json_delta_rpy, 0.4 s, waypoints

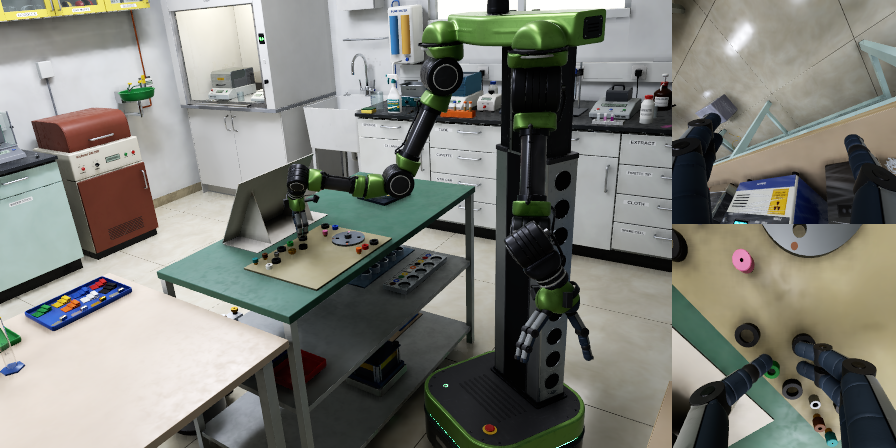R 550 -457 65, -1 -1 -100, 5 100 -1, 24, tips 0 -21 146, 12 20 146, -12 20 146. L 372 635 126, 25 28 -93, -95 23 -19, 126, tips 0 75 145, 12 -74 147, -12 -74 147. Base. Camera 1110 1389 848, -33 -87 -37, -92 39 -9

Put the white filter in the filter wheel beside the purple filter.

{"right": {"position": {"x": 147.9, "y": 106.8, "z": -5.2}, "rotation": {"roll": 0.2, "pitch": -0.5, "yaw": 7.1}, "thumb": {"thumb_x": 0.0, "thumb_y": 0.1, "thumb_z": 0.0}, "index": {"index_x": 0.0, "index_y": -0.4, "index_z": -0.1}, "middle": {"middle_x": 0.0, "middle_y": -0.6, "middle_z": -0.1}}, "left": {"position": {"x": -0.1, "y": 0.2, "z": -0.1}, "rotation": {"roll": -0.1, "pitch": 0.0, "yaw": 0.0}}}
